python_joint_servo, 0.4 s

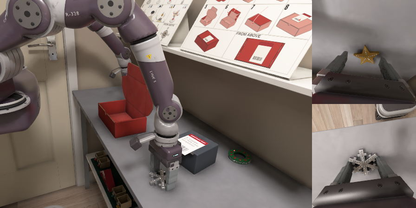R joints 27 48 19 89 0 23 -30, 437 -378 12, 0 0 -100, -6 100 0, 69. L joints 10 62 8 67 8 30 -22, 622 275 44, 25 -3 -97, 9 100 -1, 94. Torso joints 662. Base. Camera 138 -812 454, 48 80 -37, 87 -49 7
right.servo_j([0.467, 0.840, 0.330, 1.560, 0.000, 0.405, -0.526])
right.gripper.move(0.069)
left.servo_j([0.181, 1.075, 0.144, 1.161, 0.148, 0.522, -0.385])
left.gripper.move(0.094)
torso.move(0.662)
base.move(0.000, 0.000, 0.000)

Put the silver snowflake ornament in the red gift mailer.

right.servo_j([0.395, 0.654, 0.321, 1.690, -0.001, 0.470, -0.452])
right.gripper.move(0.066)
left.gripper.move(0.093)
